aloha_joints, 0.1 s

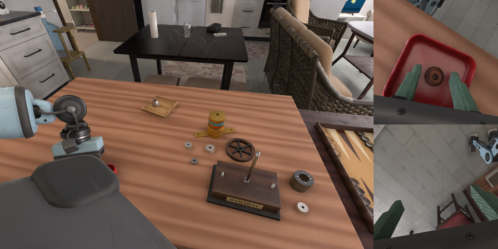R joints 137 35 55 132 63 97 7, 14 -527 1052, 0 0 -100, 0 100 0, 110. L joints 117 108 -107 125 -74 86 -117, 214 438 834, -31 -37 -87, -76 65 0, 46. Torso joints 381. Base. Head 40 42. Camera 188 53 1290, 57 47 -67, 64 -77 0
[2.034, 1.891, -1.866, 2.176, -1.287, 1.507, -2.046, 0.42, 2.389, 0.602, 0.967, 2.302, 1.098, 1.696, 0.128, 1.00, 0.381, 0.000, 0.000, 0.000, 0.692, 0.734]

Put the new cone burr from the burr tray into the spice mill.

[2.049, 1.914, -1.775, 2.192, -1.228, 1.591, -2.008, 0.42, 2.388, 0.602, 0.967, 2.302, 1.098, 1.696, 0.128, 1.00, 0.381, 0.000, 0.000, 0.000, 0.690, 0.734]
